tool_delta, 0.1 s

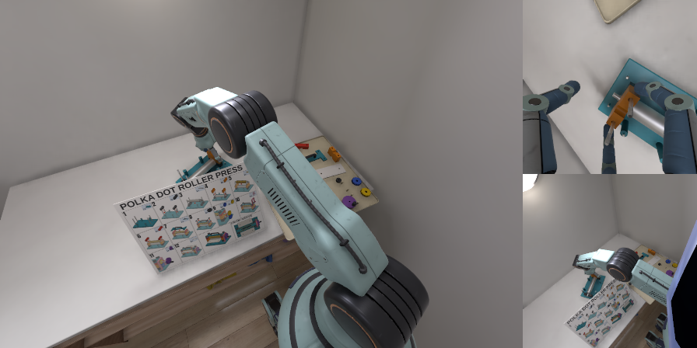R -194 650 593, 17 96 24, -58 29 -76, 88, tips 0 -56 146, 43 23 146, -45 23 147. Base. Head -26 54. Camera 732, 0 81 58, 100 0 0

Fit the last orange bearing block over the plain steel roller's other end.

R504490483500500508506t500502500i505504500m497503499 B500500500
